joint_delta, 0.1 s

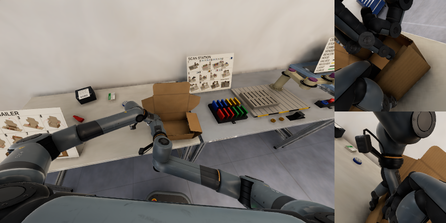R joints 19 19 -71 106 -33 -67 73, 461 98 102, 40 11 -91, 88 25 41, 0, tips 24 44 81, 23 44 122, 6 44 75, -13 40 67. L joints 34 53 -57 105 71 -47 -41, 527 121 30, 17 8 -98, -10 99 7, 3, tips 16 -42 123, 25 -63 123, 6 -61 121, -14 -61 119. Torso joints 714. Base. Head 4 50. Camera 126 5 665, 65 4 -76, 6 -100 0

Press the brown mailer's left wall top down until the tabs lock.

R496497503510515485489500t501499500i500502501m500500500r500500501 L500496497492503499497497t504477489i501509497m500511496r499501500 B500500500
